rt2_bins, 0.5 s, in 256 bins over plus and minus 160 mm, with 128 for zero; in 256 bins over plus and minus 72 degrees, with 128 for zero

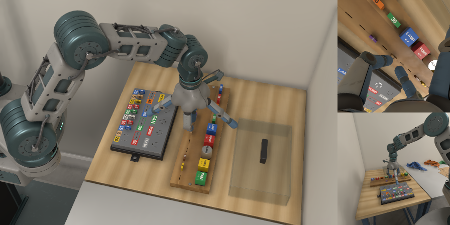R 551 183 870, 6 0 -100, 1 -100 0, 13, tips 0 -16 158, 124 0 138, 0 16 158, -124 0 138. Base. Camera 675 -619 1833, -15 64 -75, 97 24 1

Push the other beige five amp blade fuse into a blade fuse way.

0 129 129 111 128 128 126 234 128 128 128 128 128 128 128 128 128 128 128 128 128 128 128
